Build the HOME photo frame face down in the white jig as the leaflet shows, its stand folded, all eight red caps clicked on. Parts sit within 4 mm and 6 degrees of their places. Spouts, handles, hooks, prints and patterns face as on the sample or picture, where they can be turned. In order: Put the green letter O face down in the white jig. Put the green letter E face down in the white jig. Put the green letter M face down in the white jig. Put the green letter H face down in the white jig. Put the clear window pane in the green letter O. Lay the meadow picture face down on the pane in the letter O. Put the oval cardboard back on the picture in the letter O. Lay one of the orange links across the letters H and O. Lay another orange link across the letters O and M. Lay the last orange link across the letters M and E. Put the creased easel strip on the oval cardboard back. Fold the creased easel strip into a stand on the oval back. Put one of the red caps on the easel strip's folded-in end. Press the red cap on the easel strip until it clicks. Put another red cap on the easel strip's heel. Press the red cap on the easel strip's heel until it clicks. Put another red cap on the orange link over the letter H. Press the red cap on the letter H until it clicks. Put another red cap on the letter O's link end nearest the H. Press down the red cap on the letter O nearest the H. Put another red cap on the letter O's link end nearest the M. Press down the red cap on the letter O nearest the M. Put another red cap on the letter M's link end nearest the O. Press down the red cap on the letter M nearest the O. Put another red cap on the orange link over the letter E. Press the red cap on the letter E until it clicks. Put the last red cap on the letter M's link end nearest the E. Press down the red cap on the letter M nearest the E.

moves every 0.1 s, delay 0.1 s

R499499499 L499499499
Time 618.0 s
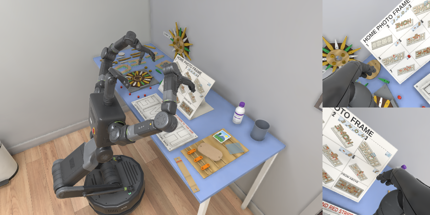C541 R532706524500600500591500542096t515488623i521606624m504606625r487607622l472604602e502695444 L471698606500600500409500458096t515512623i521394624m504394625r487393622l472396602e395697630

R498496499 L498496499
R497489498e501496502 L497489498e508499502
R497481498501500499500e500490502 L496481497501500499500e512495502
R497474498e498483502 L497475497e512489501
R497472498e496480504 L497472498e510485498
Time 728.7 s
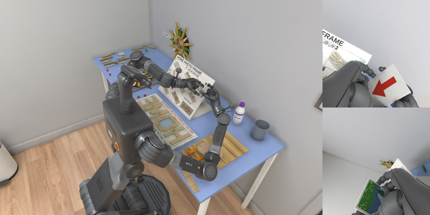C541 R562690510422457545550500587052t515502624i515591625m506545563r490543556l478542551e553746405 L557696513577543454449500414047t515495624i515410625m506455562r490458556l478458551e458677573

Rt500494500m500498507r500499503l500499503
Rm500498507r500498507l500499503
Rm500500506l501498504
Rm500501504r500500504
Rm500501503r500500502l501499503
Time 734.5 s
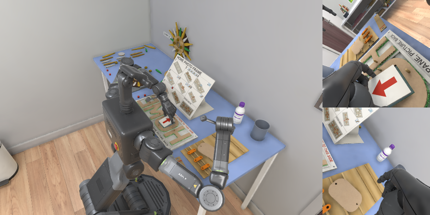C541 R574715436500600501550500587061t515495624i515599625m506543574r490541566l478539559e545705349 L510756512513599505448502586047t516495625i515411625m506455562r490457556l478458551e437694582

L495502498
hold
hold
hold
L499500500500500500500t501492500i501507500
Lt500499500i500501500
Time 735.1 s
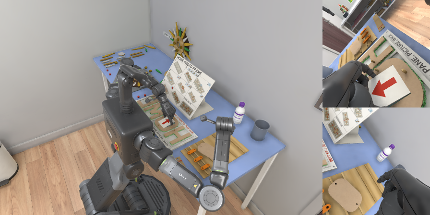C541 R574715436500600501550500587061t515495624i515599625m506543574r490541566l478539559e545705349 L509757511513599505448502586047t514495624i515411625m506455562r490457556l478458551e436694582

Lt500501500i500499500
Lt500502500i500499500
Lt500502500i500499500
Lt500503500i500498500
Lt501505500i500496500m500501503r500502502l500501502
Lt501506500i500497500m500501506r500501504
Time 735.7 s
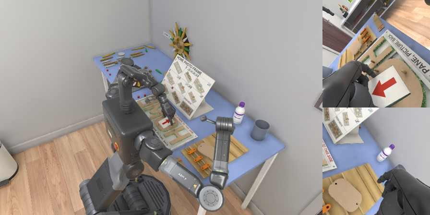C541 R574715436500600501550500587061t515495624i515599625m506543574r490541566l478539559e545705349 L509757511512599505448502586051t514497624i515408625m506455562r490457556l478458551e437694582

Lm500500507r500503505l501502506
Lt501503500m500500506r500501506l501501503
Lt501500500m500500506
Lt500498500r500500504l500500502
L499499500t500498500
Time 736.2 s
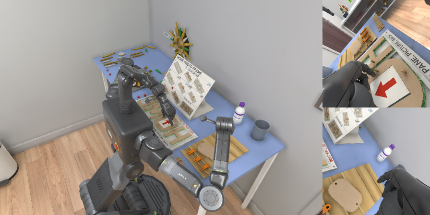C541 R574715436500600501550500587061t515495624i515599625m506543574r490541566l478539559e545705349 L509757511513599505448502586058t515503624i515405625m506456572r490460563l478460556e437694582

Lr500500502
L500499501l500500502
L502498502
L502493502
L501484501l501501501
L500477501
